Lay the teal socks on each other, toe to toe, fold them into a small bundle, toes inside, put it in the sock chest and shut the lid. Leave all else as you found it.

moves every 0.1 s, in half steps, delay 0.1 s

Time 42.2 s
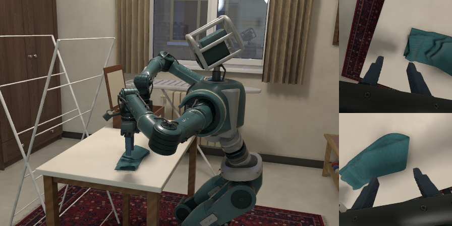C514 R475606611499600500550501587069e497534681 L465613554500600500506500600047e494577489

R523486548 L502504529
R508494519
R501500502 L500502500
hold
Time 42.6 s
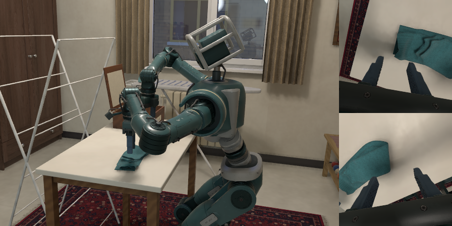C514 R478604618500600500555500584069e501532687 L465614558500600500506500600047e490578491

R502500506501504502511 L498506501
R508498537501514502500 L486534508504502499500
R514496570500524500519 L477564516507502499500
R521494588499530498500 L478572517507502499500
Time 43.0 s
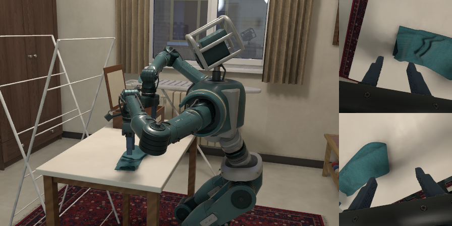C514 R479603625500600500562500578089e504531694 L462621560501600502507498600047e490579491

R522494590500532500511 L481566512507500499500
R521494588500532500500e558492571 L488558507506500501500
R520496584500532500503 L495548504503500500489
R517496563502534499500 L499526506
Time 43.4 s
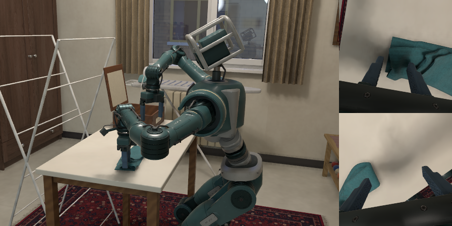C514 R483602641500600499577501564102e515530710 L460632561501600506507494600046e491583491

R509498541502536499503 L500508510501500502482
R505498529502538499500 L500506510
R505498529500538500500 L502506509497500500490
R507498528500538500500 L503506510497500500490
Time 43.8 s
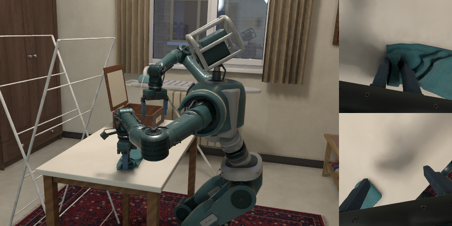C514 R485601651500600500593500538105e521530715 L460634564500600506507494600017e489584492

R507500528500538500505e525492513 L502506509499500498491
R507498528500538500500e527490512 L501506512500500500493
R505498526500534500500 L502506509
R502498516500522500500 L502506506
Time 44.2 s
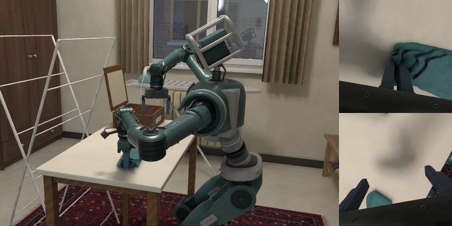C514 R487601656499600500599501515110e527529718 L460634566500600506507494600007e487584493

hold
R500500500
hold
L502502503499500498500
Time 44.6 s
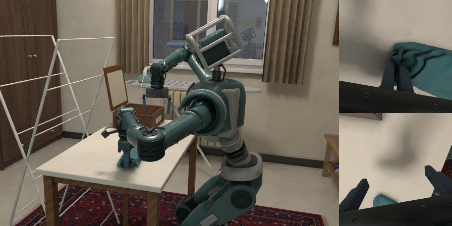C514 R487601658499600500600501508110e527529719 L460634566500600506507494600007e487584493

R498500501500504500500 L503474513494500499500
R498500501500508500500 L504442528490500500500
R500500500500510500500 L505424542490502500500
R500500500500510500500 L506428553
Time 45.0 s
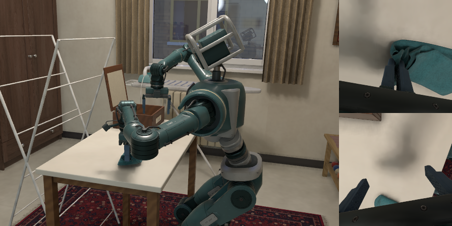C514 R487601658499600500600501503110e527529719 L460624572500600501508499600006e479584500

R500500500500510500500 L509444569497504500495e434478575
R500500500500510500500 L510460581498506501500e438460574
R500500500500510500500 L511484588498506501500e443464580
R500500500500510500500 L511504588500506500500e452484581
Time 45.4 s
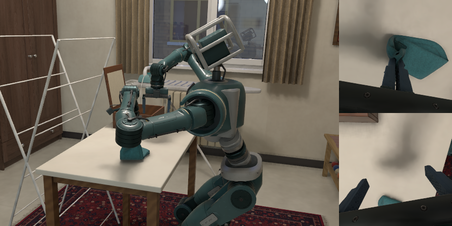C514 R487601658500600500600500495110e528528718 L462616590500600499512501599004e466578516

R500500500499510498500e502496496 L510522584e460504579
R500498500500510500500 L508528575502504499500
R500500500500510500500 L509536564
R500502500500510500500 L508536552501502502517
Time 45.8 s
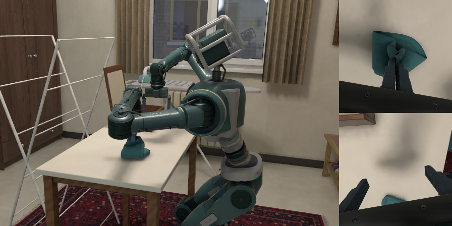C514 R487601658500600500599500487110e528527718 L464622605501600499514501599004e459580531

L505520539
L503504526500500500533
L502496519
R499500498 L501490514
